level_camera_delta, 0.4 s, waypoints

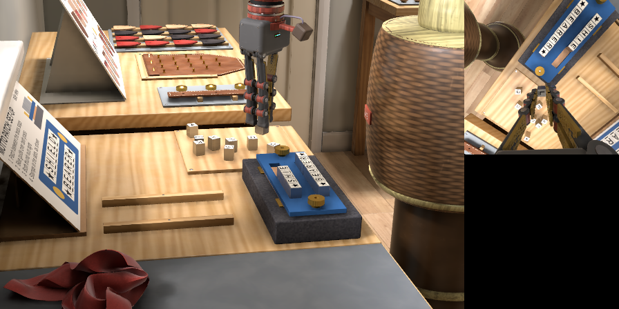R 62 439 1348, 0 100 2, -61 1 -80, 18. Camera 555, 1 36 93, 100 -1 0

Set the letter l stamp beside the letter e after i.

R525509411499579501494
